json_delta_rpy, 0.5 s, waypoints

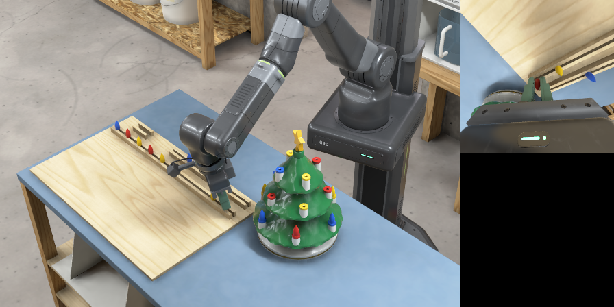R 600 -146 50, -14 14 -98, -71 -70 0, 12. Base. Camera 1756 582 1298, -67 -41 -63, -49 87 -4

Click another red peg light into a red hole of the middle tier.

{"arm": {"position": {"x": 44.7, "y": 62.2, "z": 128.2}, "rotation": {"roll": 4.2, "pitch": 4.2, "yaw": 6.3}, "grip": 0.00}, "base": {"forward": 0.1, "left": 0.0, "turn_left": 0.0}}
